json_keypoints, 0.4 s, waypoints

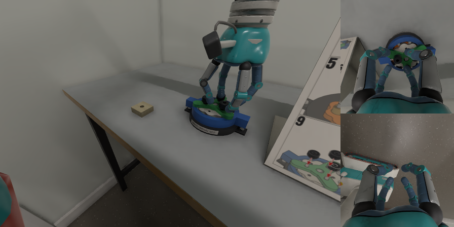R -155 -410 451, -2 0 -100, -89 45 2, 30, tips 0 -22 123, 21 0 123, 0 22 123, -21 0 123. L 408 85 892, 0 1 -100, -50 86 1, 44, tips 0 30 123, 28 0 123, 0 -28 123, -30 0 123. Base. Head 34 34. Camera 149 50 1016, 68 47 -57, 56 -83 0
{"right": {"points": [-153.0, -410.5, 571.3, -132.6, -421.6, 451.0, -177.3, -399.3, 451.7], "thumb": [0.0, -21.9, 123.3], "index": [21.1, 0.0, 122.9], "middle": [0.0, 21.5, 123.0], "ring": [-21.1, 0.0, 122.9]}, "left": {"points": [407.9, 83.7, 1012.0, 391.7, 112.5, 892.2, 424.2, 56.9, 891.7], "thumb": [0.0, 29.6, 123.2], "index": [28.3, 0.0, 123.1], "middle": [0.0, -28.2, 123.3], "ring": [-30.0, 0.0, 123.1]}, "base": [0.0, 0.0, 0.000], "head": [0.600, 0.601]}

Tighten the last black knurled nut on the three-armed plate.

{"right": {"points": [-152.1, -409.8, 571.5, -131.5, -421.0, 451.2, -176.3, -398.7, 451.8], "thumb": [0.0, -22.0, 123.3], "index": [21.4, 0.0, 123.3], "middle": [0.0, 21.4, 123.7], "ring": [-21.4, 0.0, 123.3]}, "left": {"points": [388.5, 94.6, 1082.0, 368.2, 130.0, 962.2, 408.6, 61.2, 961.7], "thumb": [0.0, 36.8, 122.9], "index": [36.9, 0.0, 123.0], "middle": [0.0, -36.8, 123.2], "ring": [-39.2, 0.0, 123.3]}, "base": [0.0, -0.1, 0.001], "head": [0.598, 0.601]}
